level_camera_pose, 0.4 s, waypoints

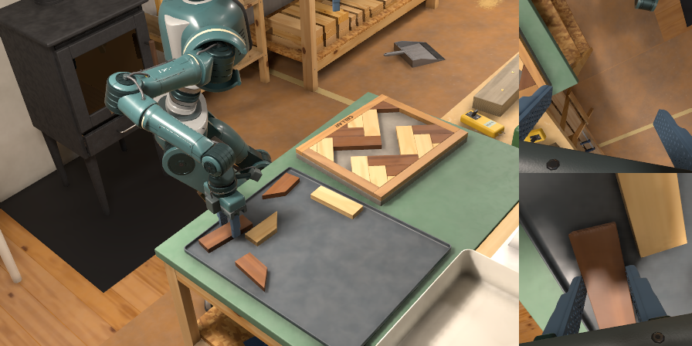R -170 1098 1173, 0 100 0, 61 0 -80, 44. L 143 825 1841, 0 100 0, -13 0 99, 110. Base. Camera 1125, -5 62 78, 100 9 0
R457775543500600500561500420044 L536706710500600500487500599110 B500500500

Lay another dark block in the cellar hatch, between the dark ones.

R459766544500600500560500420038
